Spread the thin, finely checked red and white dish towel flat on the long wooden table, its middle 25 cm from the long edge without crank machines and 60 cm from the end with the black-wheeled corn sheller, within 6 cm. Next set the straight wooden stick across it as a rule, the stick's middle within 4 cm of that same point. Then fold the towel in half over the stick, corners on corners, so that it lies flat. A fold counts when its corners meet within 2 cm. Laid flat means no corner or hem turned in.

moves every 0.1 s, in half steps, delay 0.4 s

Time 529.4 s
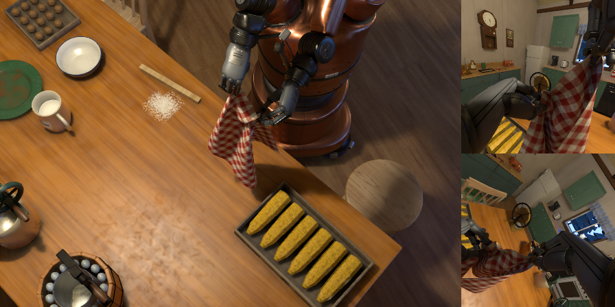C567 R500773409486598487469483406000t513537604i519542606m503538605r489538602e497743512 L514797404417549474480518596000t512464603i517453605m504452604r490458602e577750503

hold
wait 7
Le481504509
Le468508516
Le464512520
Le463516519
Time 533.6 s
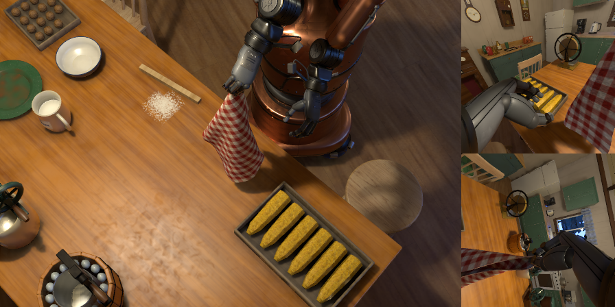C567 R500773408460592496469482407000t513537604i518542606m503538605r489538602e499745505 L536840415433569473463501593034t513484604i518438605m503437605r489437602e599756481

R500498503501500501500 L473554501489498529500
R500498503 L479546501489498524500
R501500501500500503500 L486532502492498515500
R500500500 L491520503495498510500
L496508501497500506500
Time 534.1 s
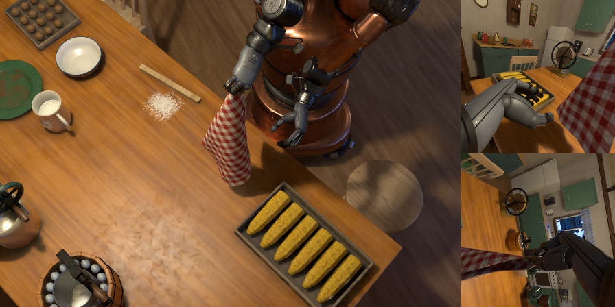C567 R500773408458591497469482407000t513537604i518542606m503538605r489538602e500745505 L528856415417542464460500592034t513484604i518438605m503437605r489437602e596778463

hold
hold
hold
hold
hold
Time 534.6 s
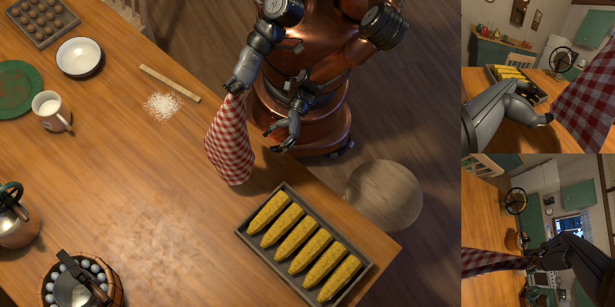C567 R500773408456590497469482407000t513537604i518542606m503538605r489538602e500745504 L525862415413531462460500592034t513484604i518438605m503437605r489437602e593786459

hold
hold
hold
hold
hold
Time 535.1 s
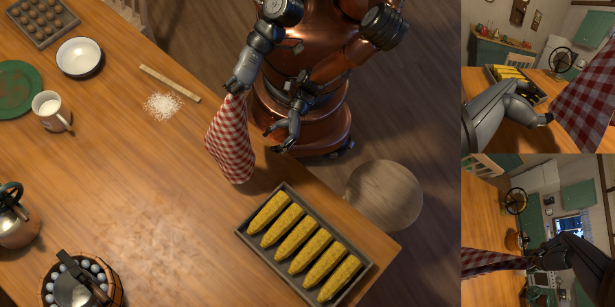C567 R500773408456590497469482407000t513537604i518542606m503538605r489538602e500745504 L525862415413531462460500592034t513484604i518438605m503437605r489437602e593786459

hold
hold
hold
hold
hold
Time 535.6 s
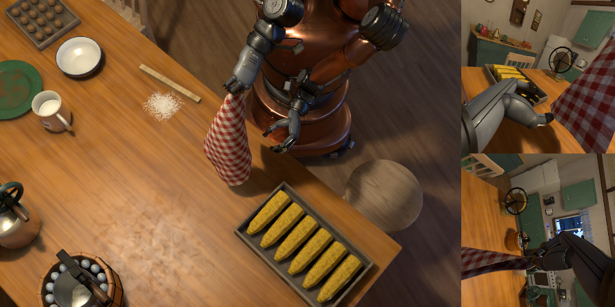C567 R500773408456590497469482407000t513537604i518542606m503538605r489538602e500745504 L525862415413531462460500592034t513484604i518438605m503437605r489437602e593786459

hold
hold
hold
hold
hold
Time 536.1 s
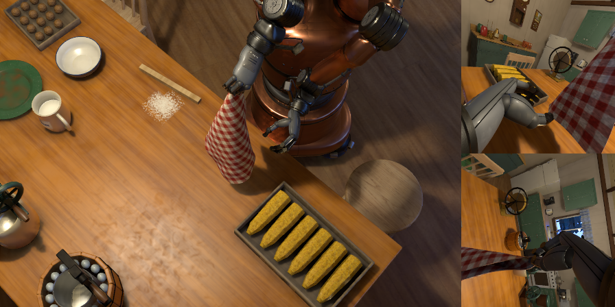C567 R500773408456590497469482407000t513537604i518542606m503538605r489538602e500745504 L525862415413531462460500592034t513484604i518438605m503437605r489437602e593786459

hold
hold
hold
hold
hold
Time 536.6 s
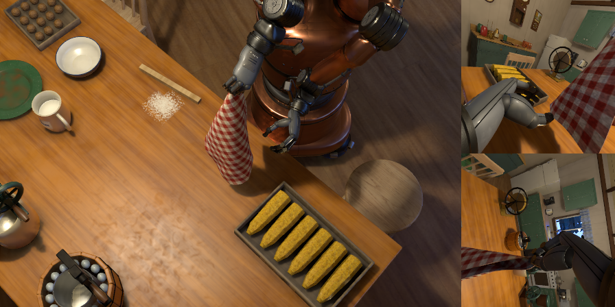C567 R500773408456590497469482407000t513537604i518542606m503538605r489538602e500745504 L525862415413531462460500592034t513484604i518438605m503437605r489437602e593786459

hold
hold
hold
hold
hold
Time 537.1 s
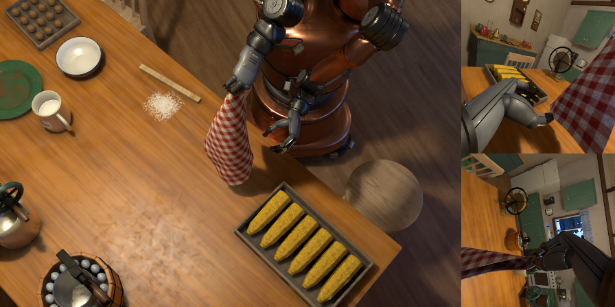C567 R500773408456590497469482407000t513537604i518542606m503538605r489538602e500745504 L525862415413531462460500592034t513484604i518438605m503437605r489437602e593786459

hold
hold
hold
hold
hold
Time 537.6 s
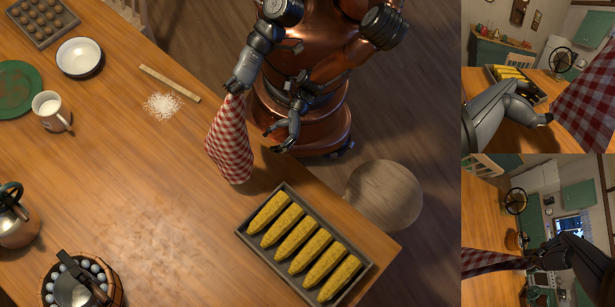C567 R500773408456590497469482407000t513537604i518542606m503538605r489538602e500745504 L525862415413531462460500592034t513484604i518438605m503437605r489437602e593786459

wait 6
R497500500500504500500 Lt500502500i500498500m500498500r500498500
R494500497500508500500
R489500494500510500500 L503498500
R483498491500514500500 L504498502
R478498488500520500500 L503498503500498500500
R475500485501524501500 L501498504
R474500486501528501500 L498498507500494500500
R474500486499530501500 L495498510500490500500
R476500487499530501500 L490498512499484501500
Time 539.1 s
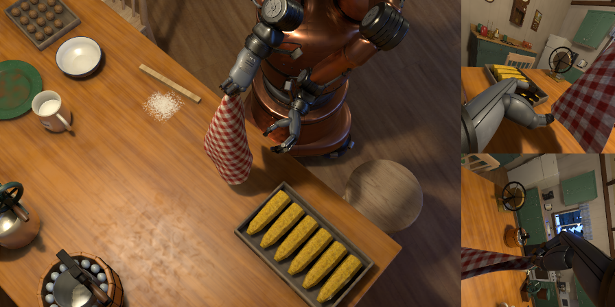C567 R497773407457590501460482410000t513537604i518543606m503538605r489538602e500746500 L525862415413531462460500591038t513486604i518436605m503435606r489435602e594786459

R478498488501532501500 L485496514499480501500
R482500490501532501500 L481496515499476501500
R486500491500532500500 L480498516499472501500
R489498494499532501500 L475498518497470503500
R489498494499530501500 L474496519497470503500
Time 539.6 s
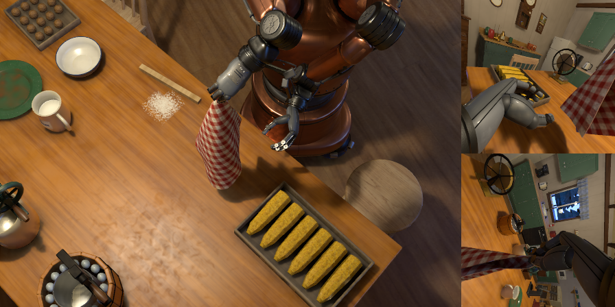C567 R490773403458590513438482424000t514537604i519543606m503537605r489538602e504751488 L524861417417530453451500587038t513486604i518436605m503435606r489435602e588787460

R489500494501528501500 L477496516499472501500
R492500494501526501500 L480498516499474501500
R493500496500522500500 L484498512499478501500
R494498497500516500500 L487498510499482501500
R497498500501512501500 L488498508499488501500
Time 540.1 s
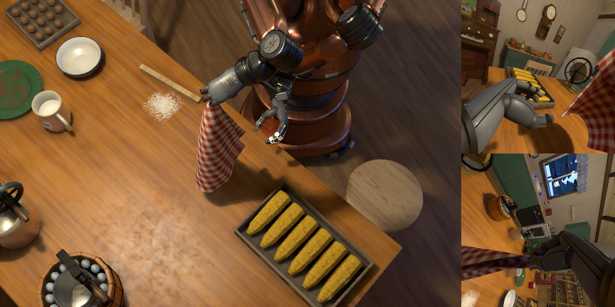C567 R486773401464590525418482445000t515537604i519544606m503537605r489538602e511759475 L518861421431528433430500571038t513486604i518436605m503435606r489435602e576792463

R499500501499508501500 L494500505499492501500
hold
L499498501500500500500
L499498501
hold
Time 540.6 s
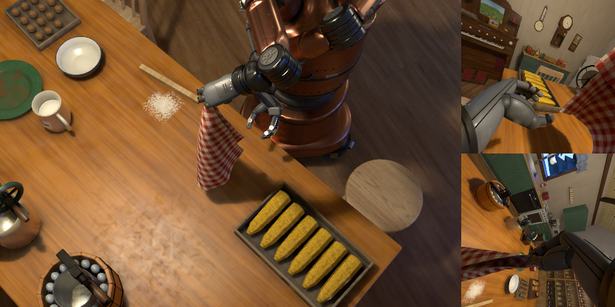C567 R485773401469590531410483460000t515537604i519544606m504537605r489538602e517767467 L515860423444526422419500559038t513486604i518436605m503435606r489435602e569796465

hold
hold
hold
hold
hold
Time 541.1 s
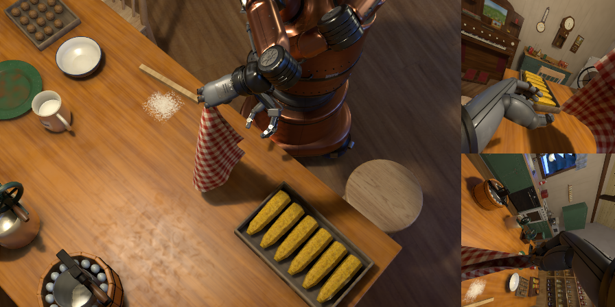C567 R485773401469590530410482460000t515537604i519544606m504537605r489538602e516767467 L515860423444526421418500558038t513486604i518436605m503435606r489435602e569796466

hold
hold
hold
hold
hold
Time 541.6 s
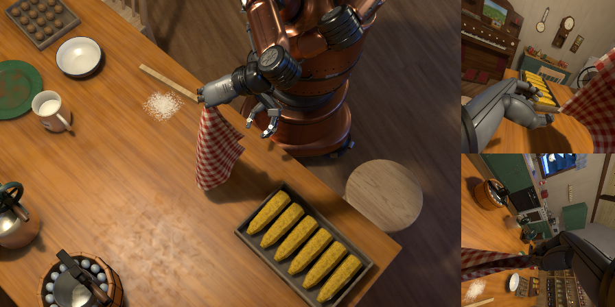C567 R485773401469590530410482460000t515537604i519544606m504537605r489538602e516767467 L515860423444526421418500558038t513486604i518436605m503435606r489435602e569796466

hold
hold
hold
hold
hold
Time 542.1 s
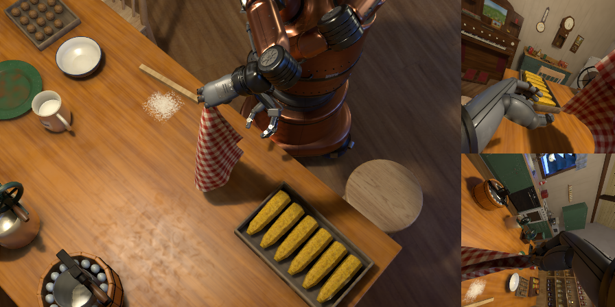C567 R485773401469590530410482460000t515537604i519544606m504537605r489538602e516767467 L515860423444526421418500558038t513486604i518436605m503435606r489435602e569796466

hold
hold
hold
hold
hold
